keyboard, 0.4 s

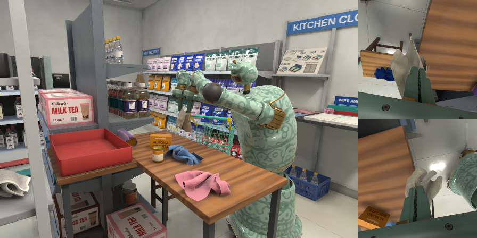R 11 213 1375, -7 99 -15, 81 14 57, 2. L 64 213 1292, -22 97 6, -81 -15 -56, 2. Base. Camera 374, 0 20 98, 100 -2 0

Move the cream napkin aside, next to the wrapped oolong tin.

R> d8 f28 w5 i1 l1 x2 L> d8 f28 w5 i1 l1 x2
